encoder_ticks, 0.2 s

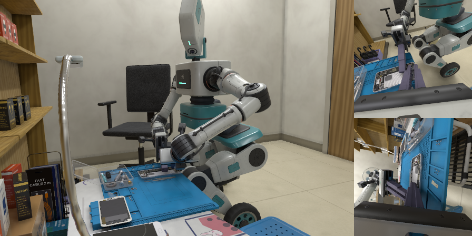R joints 34 -4 -76 82 -141 25 -97, 356 325 18, 18 92 -35, -7 -34 -94, 0. L joints 26 79 -49 80 141 -88 63, 320 351 36, -17 -85 -50, -98 20 0, 9. Torso joints 21. Camera 631 1286 373, -32 -93 -16, -94 33 -3
2438,2005,1184,2982,444,2328,945,0,2338,2947,1486,2961,3651,1044,2759,9,21

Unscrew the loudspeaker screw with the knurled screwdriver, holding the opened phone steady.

2439,2004,1183,2980,445,2331,945,0,2340,2947,1487,2959,3650,1041,2760,0,21
